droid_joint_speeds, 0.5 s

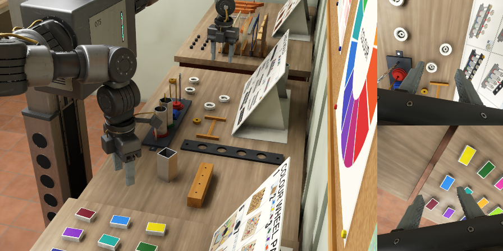R joints 128 61 -127 134 -76 11 -74, 379 -391 183, 0 0 -100, 79 -61 0, 60. L joints 124 62 -122 133 -78 11 69, 382 387 182, 0 0 -100, 100 0 0, 56. Torso joints 739. Base. Camera 834 -1165 860, -30 80 -52, 93 36 2

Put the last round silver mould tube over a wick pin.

[-0.01, -0.01, 0.00, -0.01, 0.01, 0.00, 0.00, 0.46, 0.00, 0.01, 0.00, 0.01, -0.01, 0.00, 0.00, 0.49, 0.000, 0.000, 0.000, -0.102]
